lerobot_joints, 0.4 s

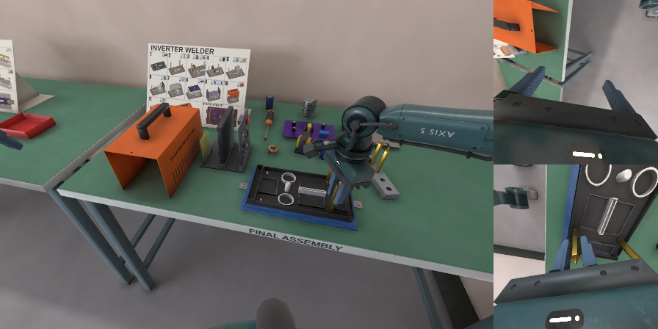R joints 95 35 -105 89 -85 78 -55, 504 -167 883, -1 -1 -100, 95 31 -1, 20. L joints 127 106 -91 134 -85 99 -72, 308 407 1068, 43 -1 -90, -89 17 -42, 110. Torso joints 360. Base. Head 6 41. Camera 114 9 1297, 75 8 -65, 10 -99 0
{"right_j1.pos": 95.2, "right_j2.pos": 34.7, "right_j3.pos": -105.4, "right_j4.pos": 89.2, "right_j5.pos": -85.2, "right_j6.pos": 78.2, "right_j7.pos": -54.6, "right_grip.pos": 18, "left_j1.pos": 126.9, "left_j2.pos": 106.1, "left_j3.pos": -91.2, "left_j4.pos": 133.9, "left_j5.pos": -84.6, "left_j6.pos": 98.9, "left_j7.pos": -71.6, "left_grip.pos": 100, "t1.pos": 359.9, "forward.pos": 0.0, "left.pos": 0.0, "turn_left.pos": 0.0, "pan.pos": 5.8, "tilt.pos": 40.6}

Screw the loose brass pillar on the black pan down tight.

{"right_j1.pos": 94.1, "right_j2.pos": 34.9, "right_j3.pos": -104.3, "right_j4.pos": 89.3, "right_j5.pos": -86.2, "right_j6.pos": 78.6, "right_j7.pos": -108.1, "right_grip.pos": 18, "left_j1.pos": 126.7, "left_j2.pos": 106.4, "left_j3.pos": -91.4, "left_j4.pos": 134.1, "left_j5.pos": -85.0, "left_j6.pos": 98.6, "left_j7.pos": -71.7, "left_grip.pos": 100, "t1.pos": 362.1, "forward.pos": 0.0, "left.pos": 0.0, "turn_left.pos": 0.0, "pan.pos": 5.8, "tilt.pos": 40.6}
